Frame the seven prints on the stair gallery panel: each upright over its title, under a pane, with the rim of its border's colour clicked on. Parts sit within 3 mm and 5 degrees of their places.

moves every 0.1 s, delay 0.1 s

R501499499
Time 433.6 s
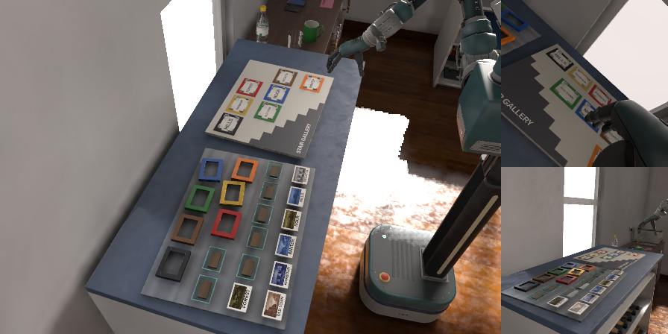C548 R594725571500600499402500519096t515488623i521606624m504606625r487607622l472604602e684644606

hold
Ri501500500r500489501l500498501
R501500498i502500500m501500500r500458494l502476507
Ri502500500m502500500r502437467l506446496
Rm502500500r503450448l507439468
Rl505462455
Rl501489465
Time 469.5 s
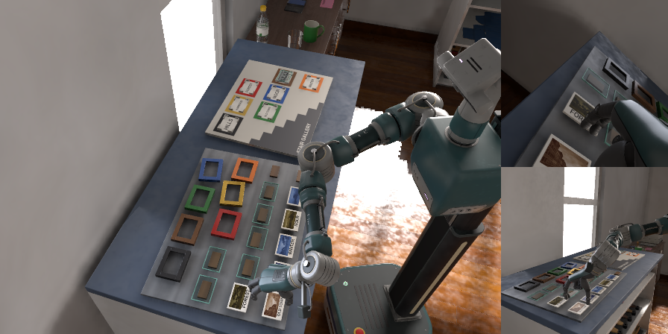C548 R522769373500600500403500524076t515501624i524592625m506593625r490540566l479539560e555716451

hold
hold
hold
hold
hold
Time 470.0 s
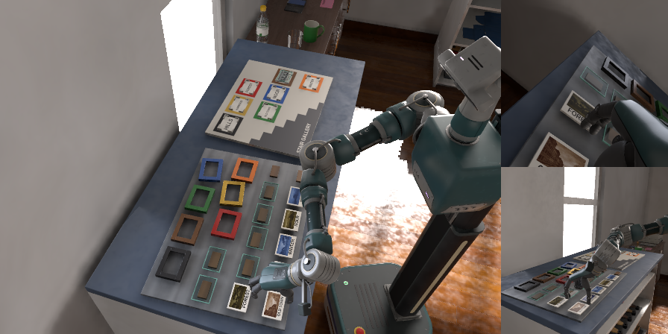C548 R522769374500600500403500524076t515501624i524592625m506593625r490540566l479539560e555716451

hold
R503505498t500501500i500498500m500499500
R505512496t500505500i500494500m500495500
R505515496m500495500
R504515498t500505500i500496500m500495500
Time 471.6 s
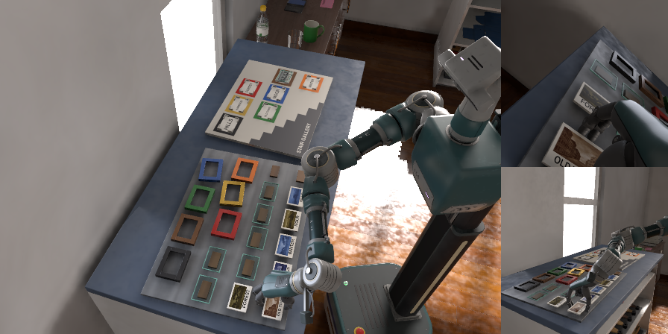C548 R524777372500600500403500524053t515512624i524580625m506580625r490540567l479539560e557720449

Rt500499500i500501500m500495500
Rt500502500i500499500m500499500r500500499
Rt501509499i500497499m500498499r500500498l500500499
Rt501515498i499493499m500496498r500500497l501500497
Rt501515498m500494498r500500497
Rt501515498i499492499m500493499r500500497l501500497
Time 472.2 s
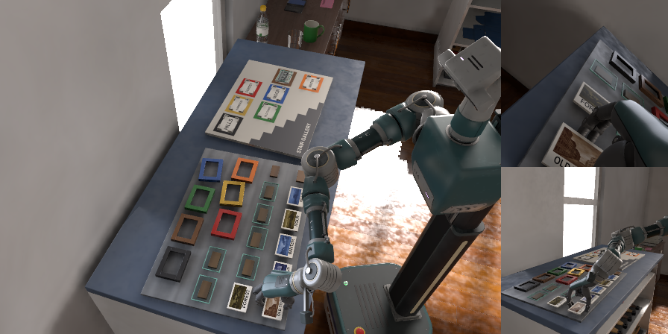C548 R524777372500600500403500524050t515514624i524578625m506579625r490540564l479540558e557720449

Rr500500497
Rr500500497l500500498
Rm500493499r500500497l500500498
R501499500
R501495500t500514498r500501497l500501498
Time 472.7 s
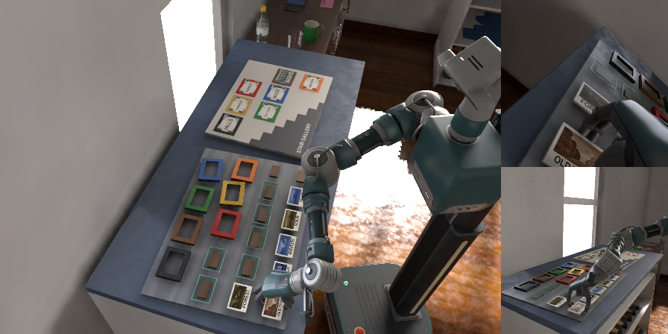C548 R524777372500600500403500524049t515514624i523578625m506578625r490540560l479540554e557720449

R501488501
R501480508
R501476519r499501499l500501498
R500478535e485489534
R500484547500501499500e485492546
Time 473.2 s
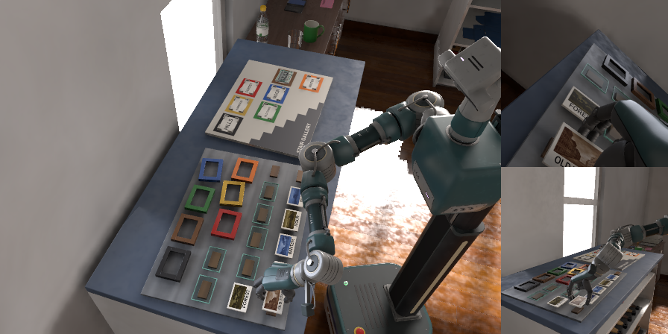C548 R524768378499600500403499523049t515514624i523578625m506578625r490541557l478541552e553716458

R500491555r500501499e488497552
R501496557e493502555
R501499557501501499500e497502555
R501500556e500499554
R501500556501501499500e504499555
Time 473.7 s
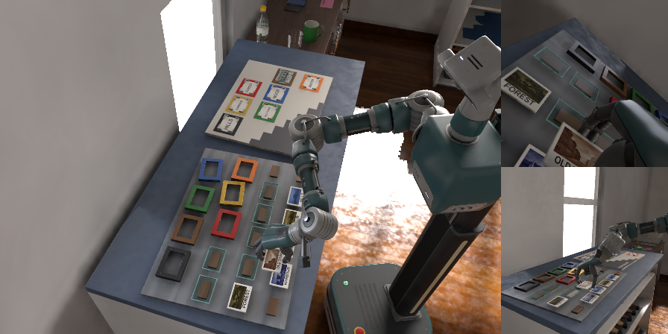C548 R524765408501600500403501525049t515514624i523578625m506578625r490542556l478541551e550716488

R500500556e508497555
R500500555500501499500e512497554
R501500555e516496554
R501500555501501499500e519493553
R500499556501501499500e523491551
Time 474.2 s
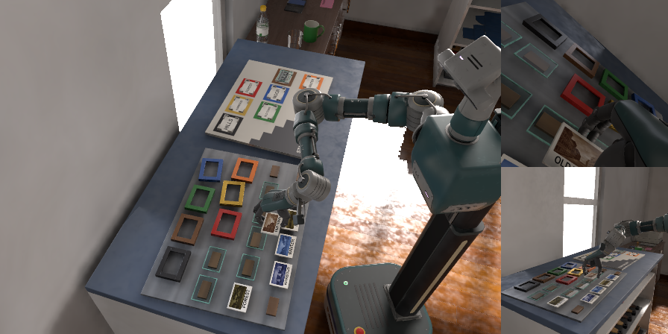C548 R524765438502600500404502526049t515514624i523578625m506578625r490542556l478541551e557713517

R500499555501501499500e527491550
R501500555e532491550
R501500555500501499500e535490546
R501500555500501498500
R501499555
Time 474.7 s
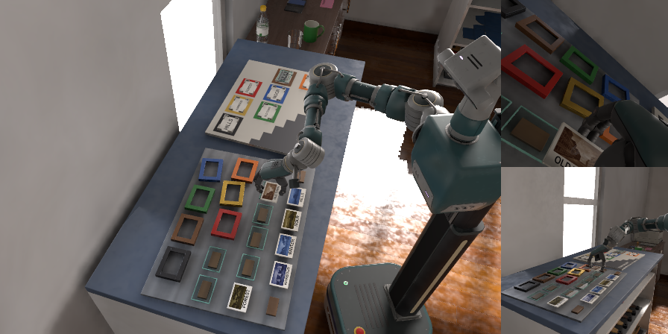C548 R524765469504600500404503528049t515514624i523578625m506578625r490542556l478541551e575708543

R500499556501501499500
R501500556
R501500555
R501499555500501500500
R500499556
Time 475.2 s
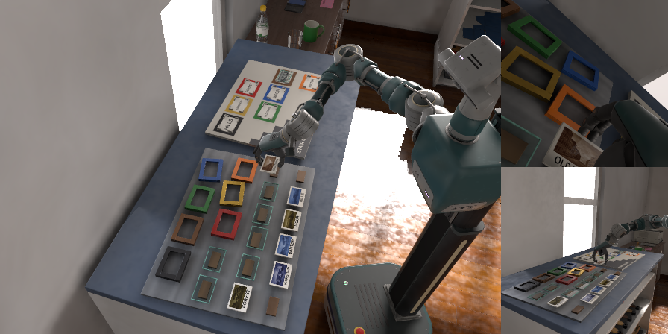C548 R524765500505600501404505529049t515514624i523578625m506578625r490542556l478541551e598702559

R501499556500501499500
R501499556
R501499555501501500500
R501499555501501500500
R500499555500501499500
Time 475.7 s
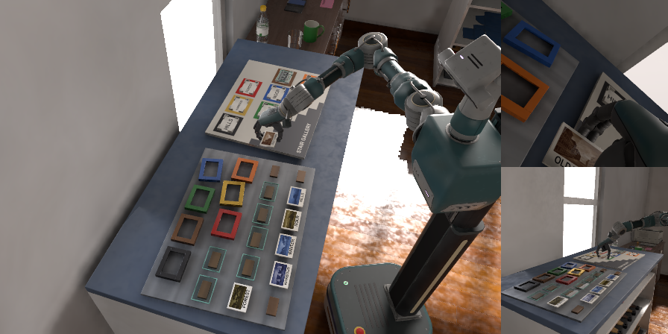C548 R524765530507600501405506531049t515514624i523578625m506578625r490542556l478541551e616696565

R500499555
R501499555500501500500
R501499555501501500500
R501501555501501500500
R501505551
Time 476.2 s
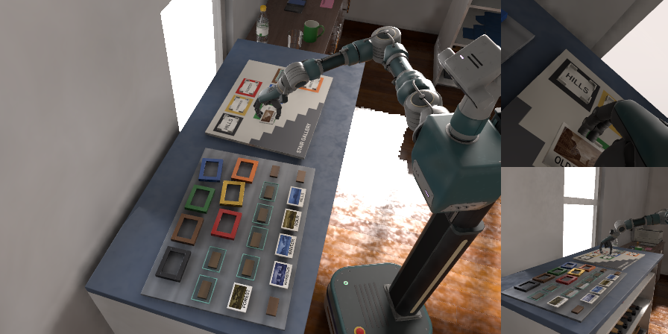C548 R524765561508600502406507532049t515514624i523578625m506578625r490542556l478541551e623693566

R501511542500501500500
R501515530
R501515515
R501511504501500500500
R501506498
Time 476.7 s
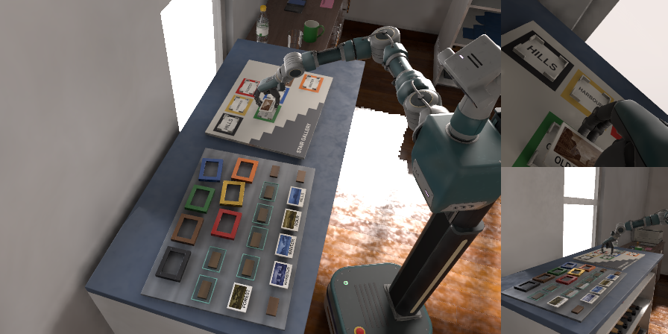C548 R524772579508600501406508533049t515514624i523578625m506578625r490542556l478541551e622694566

hold
hold
Ri500492500m500492498r500501499
hold
hold
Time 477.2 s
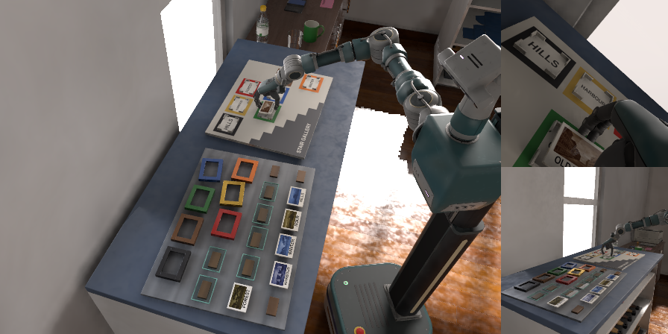C548 R524773578509600502406507533049t515514624i524578625m506578625r490543556l478541551e621694566

R502499498
hold
hold
R501499498
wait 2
R501502498498501501500
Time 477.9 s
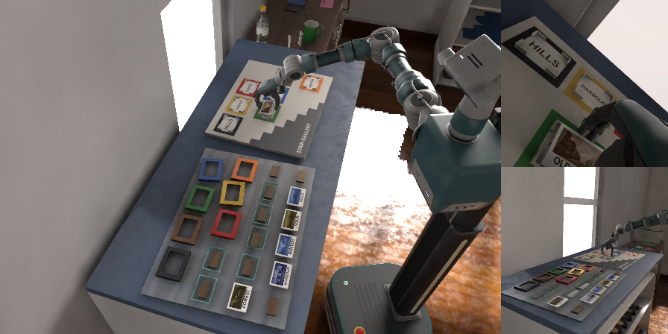C548 R524773578509600502406507533049t515514624i524578626m506578625r490543556l478541551e622694566

R502504498497502502500
R502504498498501501500
R501502498
R500501497
R500500497t502515499
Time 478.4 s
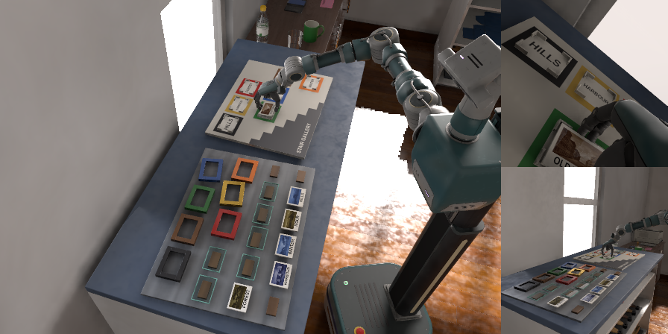C548 R524775577507600499406507534049t515514624i524578626m506578625r490543556l478541551e621694566

R500500498498500501500
R500500499496500502500
R500500500497500502500
R499500500499500502500
R500501499501500505500
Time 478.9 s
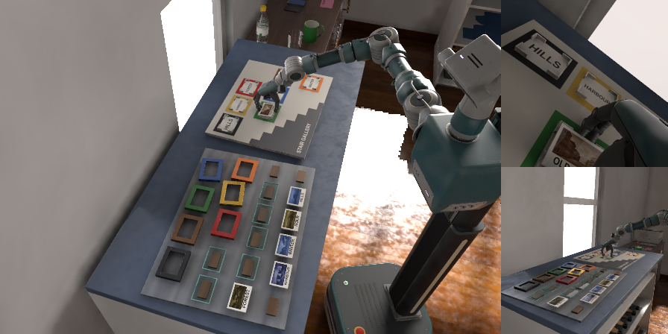C548 R524775577505600495406507534049t515513625i524577626m506578625r490543556l478541551e621694566

R502502499502500507500
R502501498502500505500
hold
hold
R501500499t501512498i500496499m499496499
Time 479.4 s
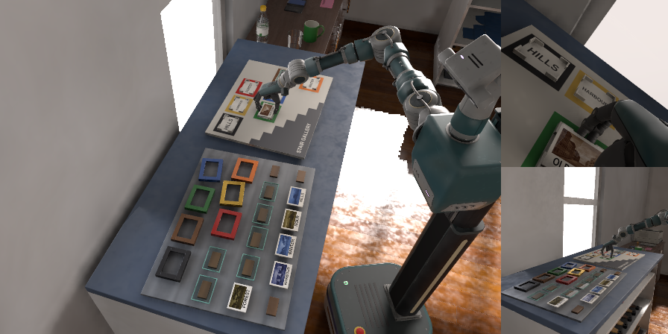C548 R524776577498600497406499534049t515513625i524577626m506577625r490543556l478541551e623693566

Rt500504500i500498500m500499500
Rt500499500i500501500m500501500
Rt500499500i500501500
R501498499t500498500i500502500m500502500
R501496498t500498500i500503500m500503500
R501492498t500495500i500507500m500506500r500499501l500499501
R502488497t500491500i500512500m500511501r500499502
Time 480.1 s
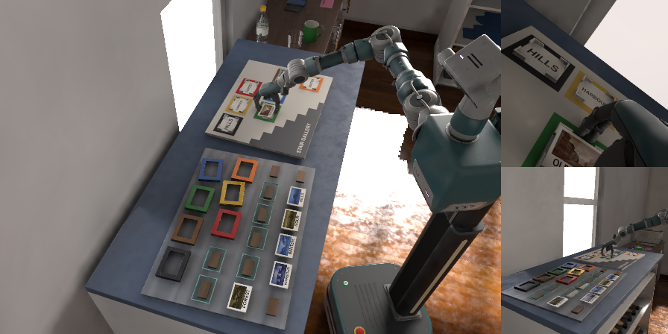C548 R523775577498600497406499534058t515509625i524582626m506581625r490543556l478541551e624693566

R501482491i500511500m500511501r500499505l500499504
R500477481m500507500r500499504
R499479466r500499507l501499506
R499486454500499500500
R497492447r500499504l501499504
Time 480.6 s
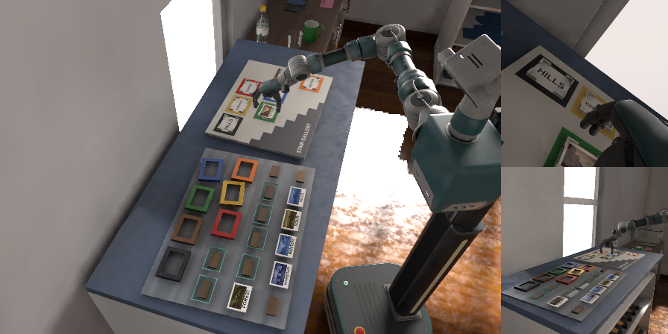C548 R523766564498600497406499533076t515501625i524592626m506592625r490541564l479539557e626692566

R497496445501499500500t500501500r500500502l500500502
R497499445501498500500
R497500445
R497500445500499500500
R498500445500499500500
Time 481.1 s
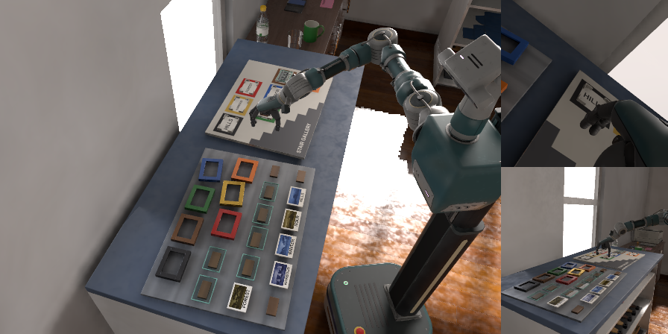C548 R521765535498600498405499531076t515501625i524592626m506592625r490540566l478539559e617696565

R498500445500499500500
R497499445501498500500
R497499444e466513489
R498500444
R498499445500499500500
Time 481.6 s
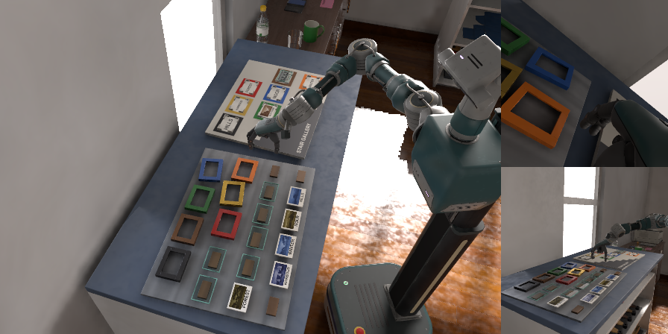C548 R518765505498600499404498529076t515501625i524592626m506592625r490540566l478539559e599704559

R498500445500498500500
R497500445
R498500445501499500500e461514472
R498499445501499500500e461511468
R497499445501498500500
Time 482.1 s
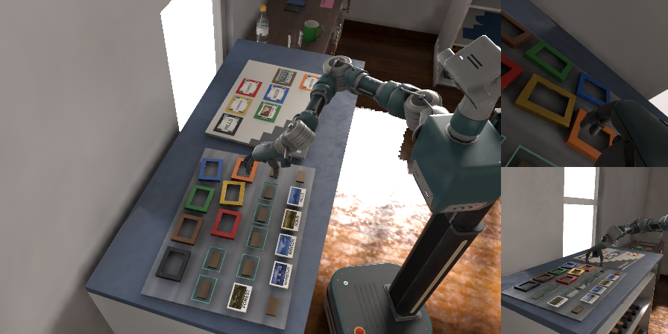C548 R517765476498600499404498527076t515501625i524592626m506592625r490540566l478539559e578712545

R497499445
R498500445500499501500
R498499445500499501500e471509457
R498500445e473506454
R498501446501499500500e477507454
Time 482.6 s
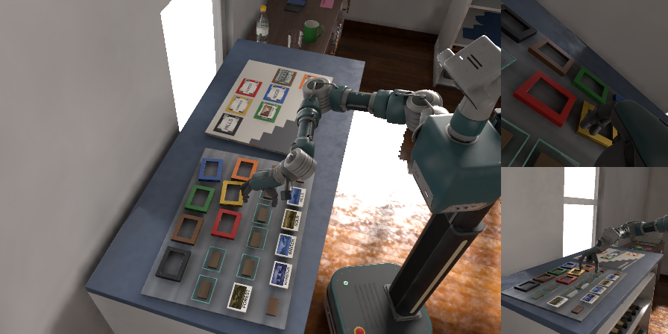C548 R514765446497600500403497525076t515501625i524592626m506592625r490540566l478539559e560718521

R498503448501498500500e481507454
R498508457e488508463
R499512469e494509472
R501514484e498507485
R501511494
